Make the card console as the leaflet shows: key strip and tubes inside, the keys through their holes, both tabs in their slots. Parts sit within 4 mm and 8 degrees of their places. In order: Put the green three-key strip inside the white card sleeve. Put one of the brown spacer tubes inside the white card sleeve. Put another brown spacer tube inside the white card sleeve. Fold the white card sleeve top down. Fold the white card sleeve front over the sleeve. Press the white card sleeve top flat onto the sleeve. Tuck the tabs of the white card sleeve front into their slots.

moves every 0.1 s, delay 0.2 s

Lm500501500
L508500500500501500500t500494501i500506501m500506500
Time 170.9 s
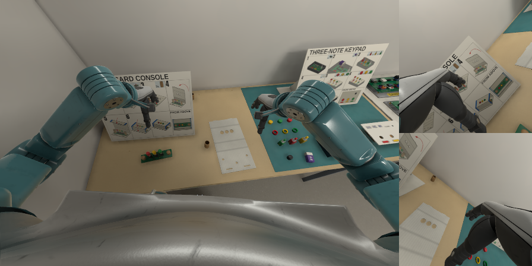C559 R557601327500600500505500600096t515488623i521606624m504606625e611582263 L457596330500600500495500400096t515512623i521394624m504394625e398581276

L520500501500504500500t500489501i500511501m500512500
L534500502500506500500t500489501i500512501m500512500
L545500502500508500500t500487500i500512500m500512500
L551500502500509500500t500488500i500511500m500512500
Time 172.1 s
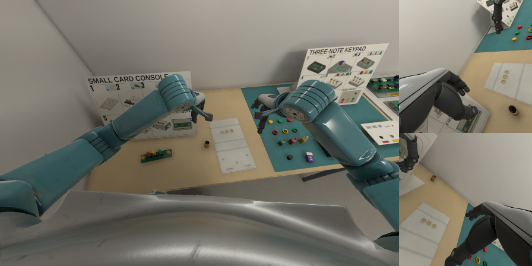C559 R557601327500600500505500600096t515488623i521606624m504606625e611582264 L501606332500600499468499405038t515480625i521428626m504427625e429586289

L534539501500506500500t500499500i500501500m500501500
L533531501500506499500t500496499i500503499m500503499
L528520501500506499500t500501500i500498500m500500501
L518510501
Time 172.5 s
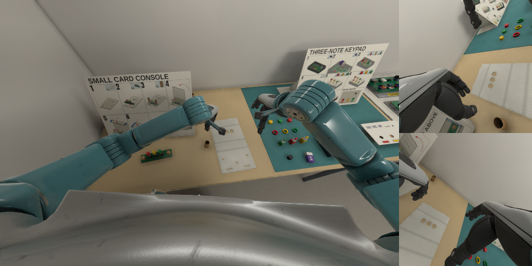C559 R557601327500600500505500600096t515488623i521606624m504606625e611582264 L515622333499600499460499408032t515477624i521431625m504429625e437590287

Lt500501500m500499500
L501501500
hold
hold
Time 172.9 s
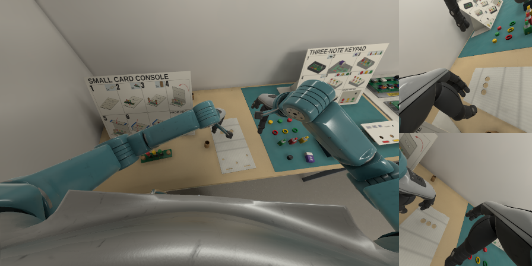C559 R557601327500600500505500600096t515488623i521606624m504606625e611582264 L521626333500600500456499410033t515477624i521429625m504429625e443591287

B500500502
B499498511
B497495528
B496492545
B495490557
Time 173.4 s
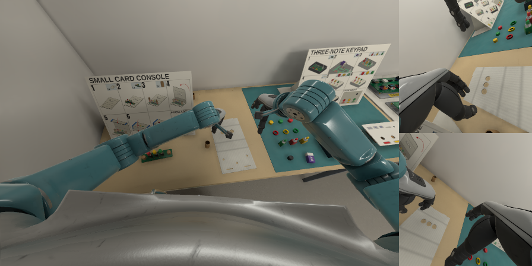C559 R557601327500600500505500600096t515488623i521606624m504606625e611582263 L521626333500600500456500410033t515477624i521429625m504429625e442591286

B495489562
B495489561
B495491553
B496493539
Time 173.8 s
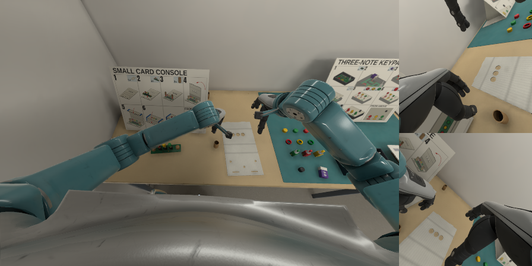C559 R557601327500600500505500600096t515488623i521606624m504606625e611582264 L521626333500600500457500410033t515477624i521429625m504429625e442591286

B498496521
B499498511
B498498517
B495496534
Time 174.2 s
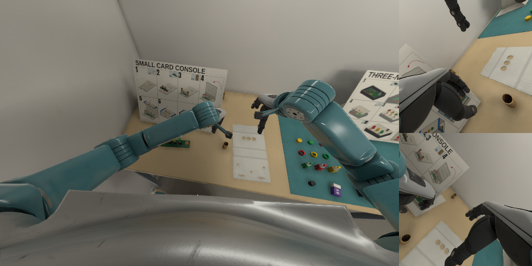C559 R557601327500600500505500600096t515488623i521606624m504606625e611582264 L521626333500600500456500410033t515477624i521429625m504429625e442591287

B493493550
B492491559
B491490561
B492491556
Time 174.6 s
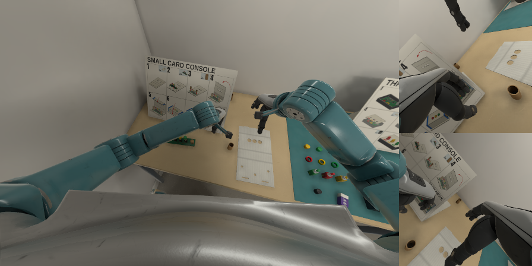C559 R557601327500600500505500600096t515488623i521606624m504606625e611582264 L521626333500600500457500410033t515477624i521429625m504429625e443591286

B493493545
B496496528
B498498513
B498499513
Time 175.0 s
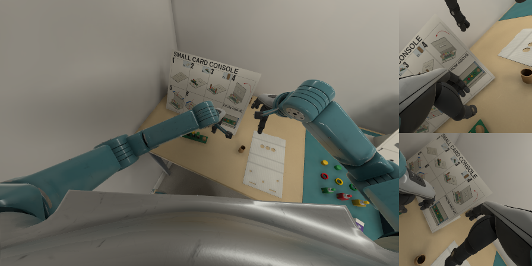C559 R557601327500600500505500600096t515488623i521606624m504606625e611582264 L521626333500600500456500410033t515477624i521429625m504429625e442591287

B495498528
B492496546
B490494558
B489493562
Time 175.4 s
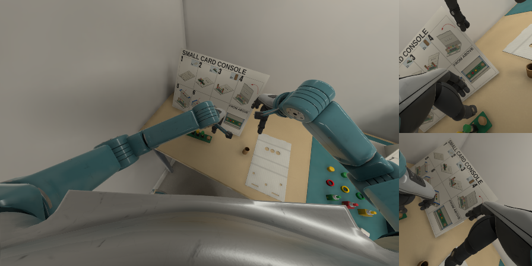C559 R557601327500600500505500600096t515488623i521606624m504606625e610582263 L521626333500600500456500410033t515477624i521429625m504429625e442591286

B489493560
B491494551
B494496536
B497499518
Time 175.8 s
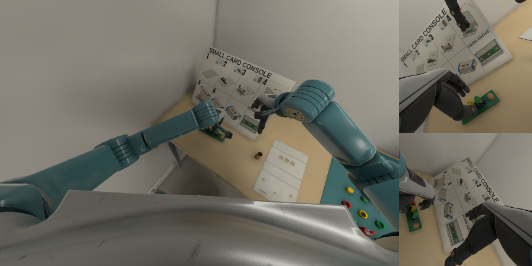C559 R557601327500600500505500600096t515488623i521606624m504606625e611582264 L521626333500600500456500410033t515477624i521429625m504429625e442591286

hold
hold
hold
hold
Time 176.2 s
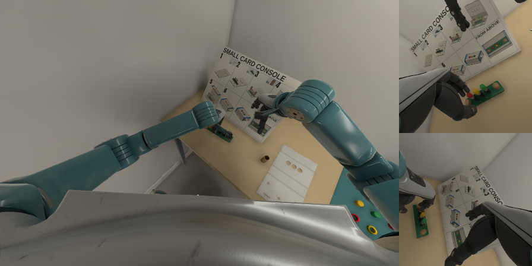C559 R557601327500600500505500600096t515488623i521606624m504606625e611582264 L521626333500600500456500410033t515477624i521429625m504429625e442591286

hold
R512500496500503503500t500501500i500499500m500499500 L507500506
R526500493501507507500t500506501i500494501m500493500 L514501512500501500500
R538501493501510510500t500511501i500489501m500488500 L516504514
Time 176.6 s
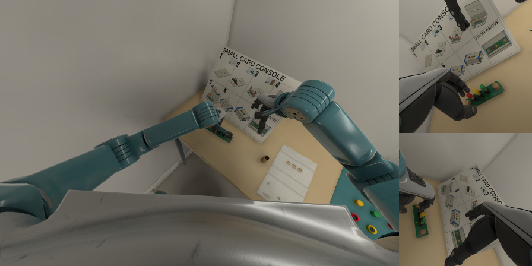C559 R557601327500600500505500600096t515488623i521606624m504606625e611582263 L521626333500600500457500410033t515477624i521429625m504429625e442591286

R542501496502512512500t500515501i500486501m500488500 L513508511
R543500499503513512500t500513500i500488500m500488500 L508509507
R543500500503514512500t500512500i500489500m500488500 L503508503
R542500502503514512500t500512500i500489500m500488500
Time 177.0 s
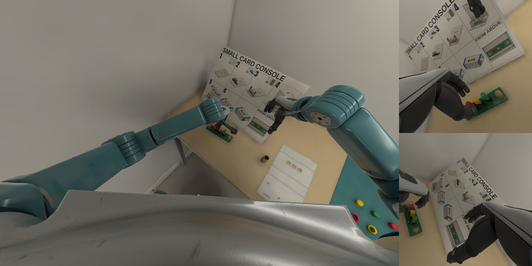C559 R570601325487599502518500598080t515499624i521594626m504595625e621578250 L527628338500600499456499410033t515477624i521429625m504429625e448589288

R541500505504513512500t500513500i500489500m500488500 L500502500
R539501509505513512500t500501500i500500499m500499500
R538502511506514512500t500504500i500498500m500499500
R535503515507514511500t500499500i500497500m500497500
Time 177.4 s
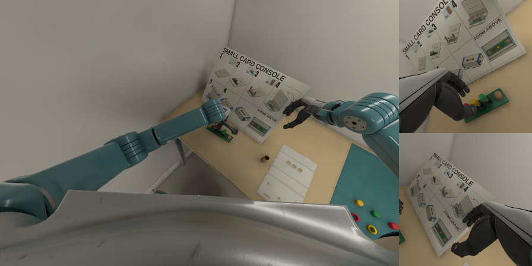C559 R587601326471595511536500593050t515514625i521579626m504580625e628571235 L528630339500600500456500410033t515477624i521429625m504429625e450589288

R532507518507514510500t500504500m500495500
R531517521507514510500t500504500i500495500m500495500
R530528522508514510500i500498500m500499500
R528537522508513509500t500508499i500495499m500498499
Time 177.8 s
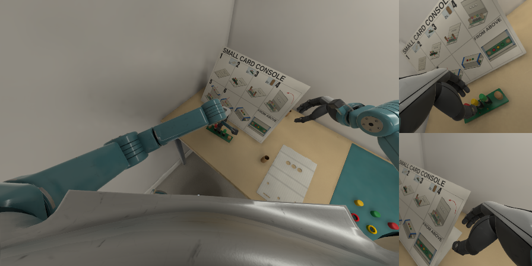C559 R601602333459587526554500584045t515516625i521576625m504577625e627574229 L528630339500600500456500410033t515477624i521429625m504429625e450589288

R527542522508512509500t500501500i500499500m500499500
R526543522509512508500t500504499i500496499m500497499
R525543523509513508500t500498500i500501500m500499500
R525540525509513508500
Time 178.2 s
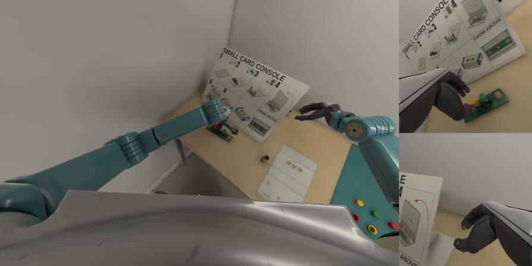C559 R613615342453577544569500573035t515523624i521572625m504574625e619584231 L528630339500600500456500410033t515477624i521429625m504429625e450589288

R525534527510513507500
R520524527509511505500
R512515525507509504500
R506508520504506502500
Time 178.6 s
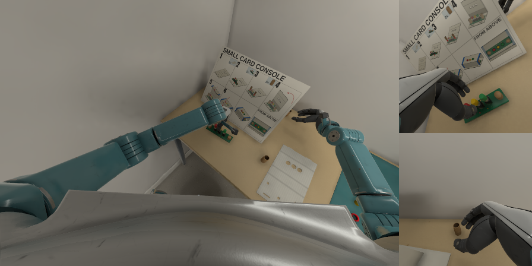C559 R624631353454564561581501559036t515521624i521573625m504573625e610592239 L528630339500600500456500410033t515477624i521429625m504429625e450589288

R503504513503504501500
R502502507
R500501502
hold
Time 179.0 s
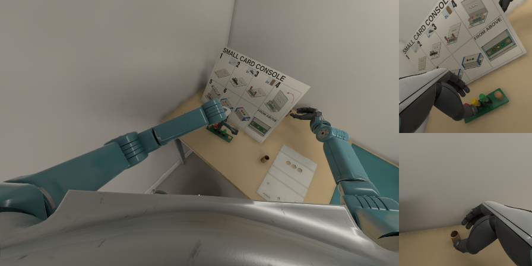C559 R628635362458558570586500551037t515521624i521573625m504573625e606594248 L528630338500600500456500410033t515477624i521429625m504429625e450589288

hold
hold
R499502503 L500513500501500500500
R497506507 L500527500501501500500
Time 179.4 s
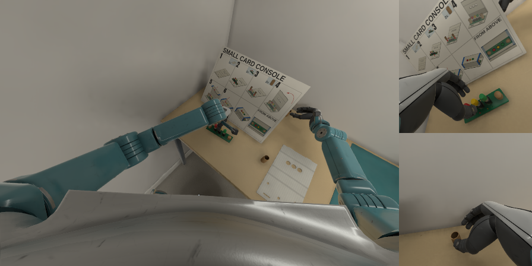C559 R628635362459557571586500551037t515521624i521573625m504573625e605594248 L528630339500600500456500410033t515477624i521429625m504429625e450589288

R494512512 L500530499
R493517514500501501500 L500524500t500499500i500502500m500502500
R494515511 L500516500t500493500i500508500m500508500
R496511506 L500510500t500489500i500511500m500511500
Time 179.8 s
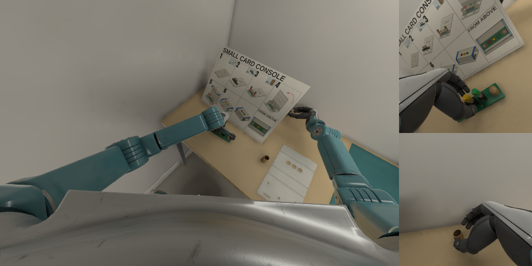C559 R627639366458557571586500551037t515521624i521573625m504573625e604594252 L528639338500600500455500411033t515477624i521429625m504429625e450591286

R499506503 L500504500t500493500i500507500m500506500
R500504502 Li500502500m500501500
L500500500t500501500i500502500m500501500
Lt500498500m500503500
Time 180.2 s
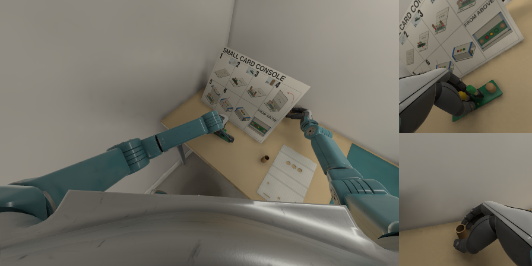C559 R625643368459557571587500550037t515521624i521573625m504573625e603593257 L528643339500600500455500411015t515468624i521439625m504438625e451592284

Lt500501500i500501500m500499500
Rt500505500i500496500m500495500 Lt500495499i500503499m500501499
Rt500510500i500490500m500490500 Lt500492498i500505498m500502499
Rt500511500i500489500m500489500 Lt500494499i500504499
Rt500501500i500500501m500501500 Li500504499
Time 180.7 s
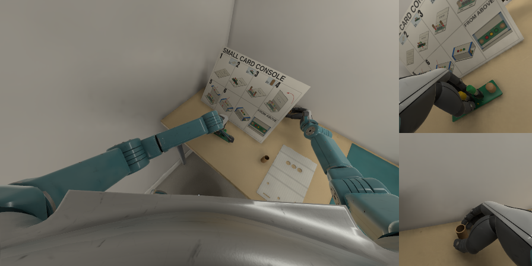C559 R625643368459557571587500550035t515522624i521572625m504572625e603592258 L528643339500600500455500411014t515468624i521440625m504439625e451592284

Rt500505498i500499499m500500499 Lt501494499i500505499
Rt501510497i500496498m500498499 Lt501493498
Rt501513497i500492498m500494499 Lt501492497i499506498m500503499
Rt501510498 Lt501492498
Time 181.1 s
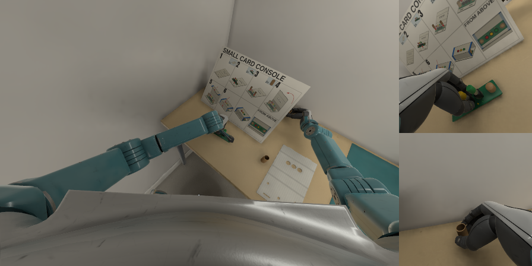C559 R625643368459557571587500550022t515529624i521566625m504567625e603592258 L528643339500600500455500411011t515467624i521441625m504440625e451592284

Ri499492498
Li500507498
Rt501510497 Lm500502500
Li500506498
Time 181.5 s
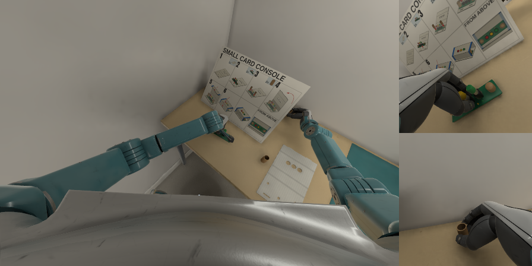C559 R625643368459557571587500550018t516531624i521564625m504565625e603592258 L528643339500600500455500411010t515466624i521441625m504441624e451592284

L500498500
L500493500t501493498i499505498
L498487499500498500500t501494498m500501499
L495484497500496500500
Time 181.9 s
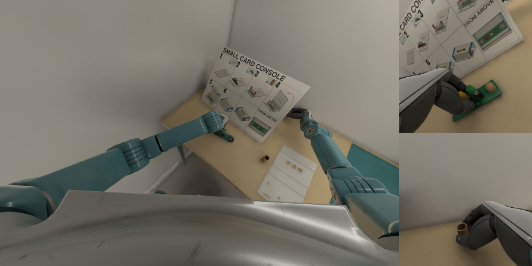C559 R625643368459557571587500550018t516532624i521564625m504565625e603592258 L528643338500600500455500411010t515466624i521441625m504441625e451592284

L489485492500493500500i500505499e491502499
L482490488500488500500t501492498e487506494
R499497500 L478495485500484500500t501491498i500507498m500502500e487510489
R499492500 L476499484500483500500e488511486
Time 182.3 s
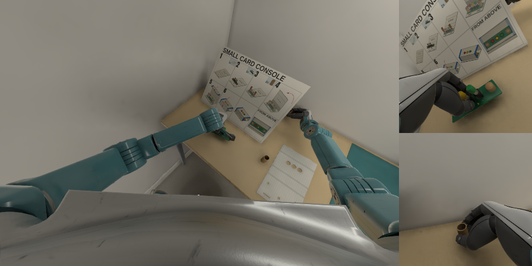C559 R625643368459557571587500550018t516532624i521564625m504565625e603592258 L524637336500600501462501408011t515466624i521441625m504441625e448592284

R499489494500499500500 L476497483500484500500t501492498m500503499e489510487
R499489482500498499500 L476493483500484501500t501493498i500506498
R495492469500496499500 L476488483500483501500t500495498i500505498m500502499
R487493458500493500500 L476485484500483500500t500495499i500504499m500501500
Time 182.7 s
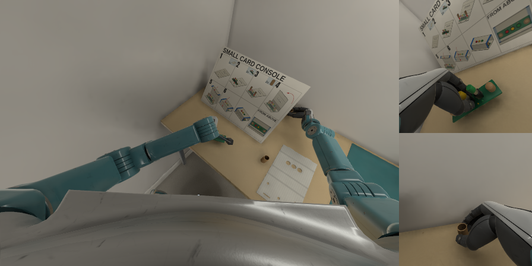C559 R625640366458557570586500551018t516532624i521564625m504565625e602594255 L514635329500600501485501401010t515466624i521441625m504441625e443596279

R477495454500491501500 L479486486499486500500t500495499
R471496454500491500500 L484490489499489501500
R468497456500490500500 L490494493500493501500
R466498457500489501500 Lt501496499i499503499
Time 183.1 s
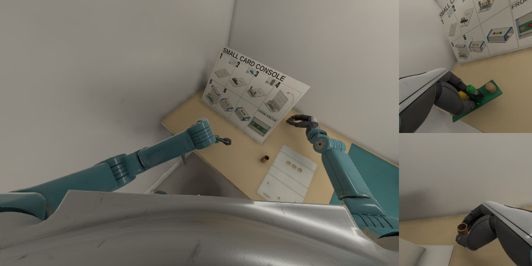C559 R618638349452558566581500559018t516532624i521564625m504565625e606596237 L505630323500600500507500400011t515467624i521441626m504441625e439599275

R464498459500489501500t500510497i500494498e512485460 L499499499500499500500t501497499m500501499
R462498461500489501500 Lt501498499i500502499
R459498463500489500500 Lt500498499
R457496467501489500500 Lt500496499i500503499
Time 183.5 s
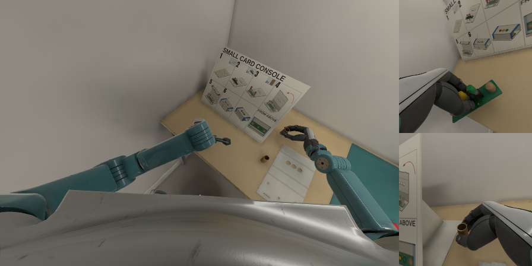C559 R604636331443558558572500570018t515532624i521564625m504565625e609593218 L503629322500600501512501401011t516467624i521441626m504441625e439600273

R454495473500489501500 Lt500493499i500505499
R451494479500488501500 Lt501491498i499506498m500502500
R448493486500489500500
R447492491500490500500 Lt501493498
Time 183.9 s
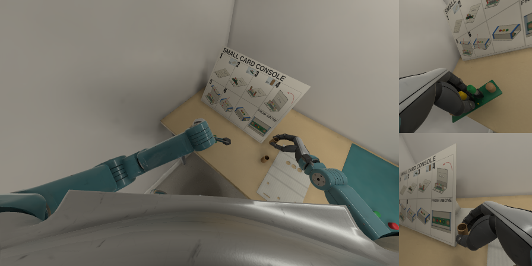C559 R585635318435558549560500580018t515532624i521564625m504565625e608590206 L503628322500600501512501401011t515467624i521441626m504441625e439600273

R446492496500490500500 Lt501494498i500504499
R446492500500490500500 Lt500496499m500501499
R446492505500490501500m500495498 Li500503499
R446492509500491501500 Lt500497499
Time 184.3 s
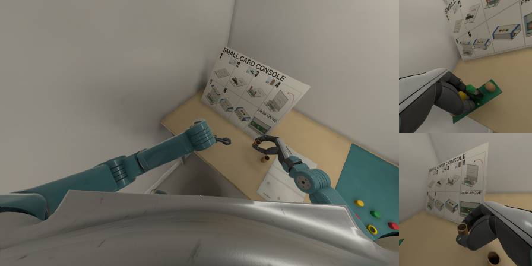C559 R563631314428558539548500588018t515532624i521564625m504565625e602593203 L503628322500600501512501401010t515466624i521441626m504441625e439600273

R453494512500493500500
R464495512500495500500
R478497510500497500500 Lt500495499i500504499
R491499505500498500500 L500500500t501493499
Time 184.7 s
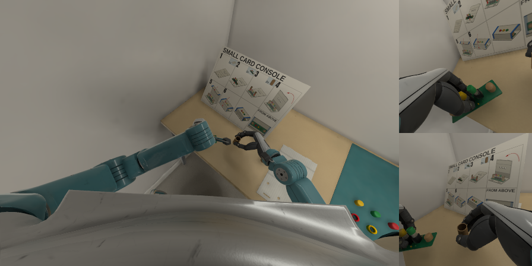C559 R542629317424557531537500593017t515532624i521564625m504564625e591601209 L503628322500600501512501401011t515467624i521441625m504441625e439600273

Li500505499
hold
Lt500495499i500504499
Lt500497499i500503499m500501500 B500500499
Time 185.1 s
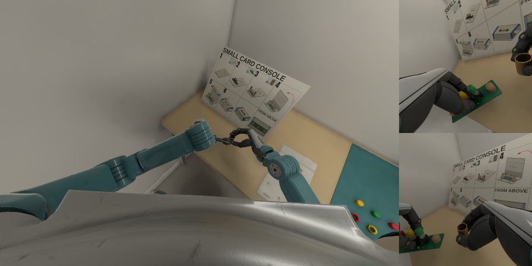C559 R538628319423558529535500594017t515532624i521564625m504564625e588603213 L503628322500600501512501401011t515467625i521441626m504441625e439600273

Lt500498499i500502499 B499498494
B498496486
Lt500498499m501500500 B496493475
B494490464
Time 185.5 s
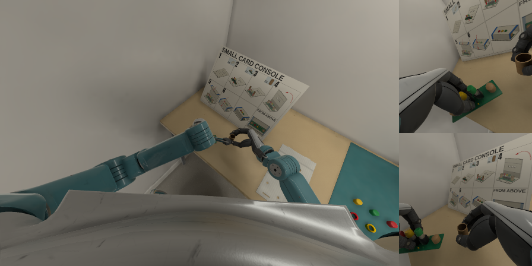C559 R538628319423558529535500594017t515532624i521564625m504564625e589603214 L503629322500600500512500401011t515467625i521441626m504441625e439600273

Lt500497499 B493487455
Lt501495499i499503499m500501500 B491484447
R500500500 Lt501493499i499504499 B490482439
Lm499502499 B489481433
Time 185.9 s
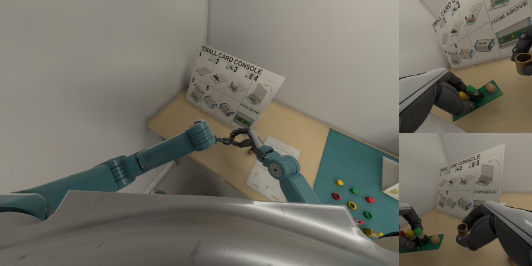C559 R538628319423558529535500594017t515532624i521564625m504564625e588603215 L503629322500600501512500401012t515468624i521441625m505441625e437600272

B488479428
Lt501496499i500504499 B487478424
Lt501497499i500503499m500501500 B486478422
Lt500498499 B486478421
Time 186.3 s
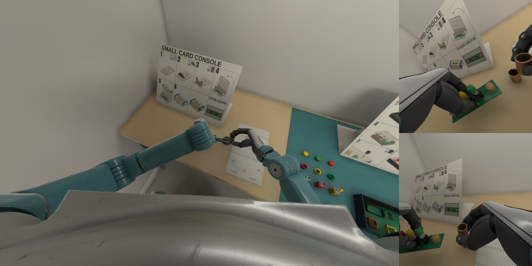C559 R538628319423558529535500594017t515532624i521564625m504564625e588603216 L503629322500600500512500401011t515466625i521441626m504441625e437600272

Li500502499 B487478422
B487479424
Lt500498500m501500500 B488479428
Lt500497499i500503499 B489481433
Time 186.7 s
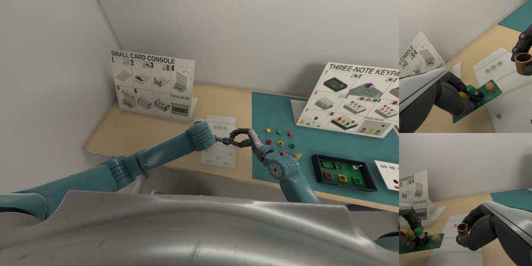C559 R538628319423557529535500594017t515532624i521564625m504564625e587603216 L503629322500600500512501401011t515467625i521441625m504441625e437600272

Lt500496499 B490483439
B491485446
Lm499501499 B492487454
Ri500495499m501494497 Lt501495499 B494489464
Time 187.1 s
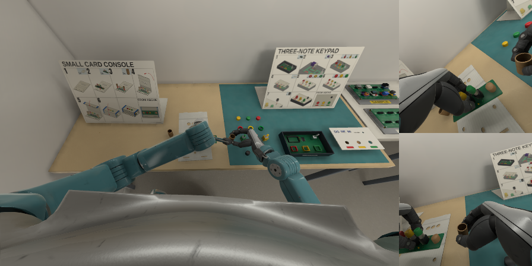C559 R538628319423557529535500594017t515532624i521564625m504564625e588603215 L503629322500600500512501401011t515467624i521441625m505441626e437600272

B496492474
Li500504500 B498495484
Li500504499
hold
